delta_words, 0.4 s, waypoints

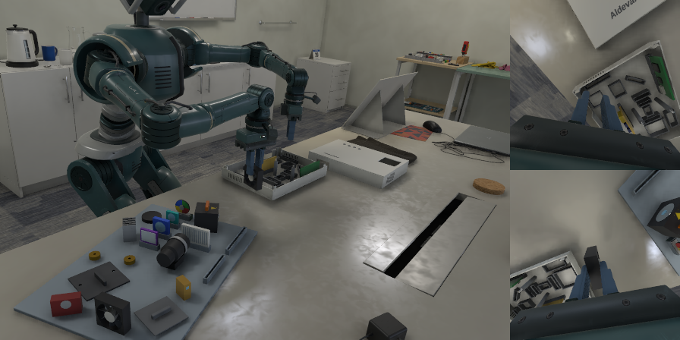R 32 462 1077, 0 100 0, -77 0 -63, 19. L 163 467 1426, 0 100 0, 6 0 -100, 22. Base. Camera 578, 3 40 92, 100 -7 0

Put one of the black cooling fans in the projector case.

R left 30 down 11 away 128 tipaway 1 ccw 8 close 4 L right 0
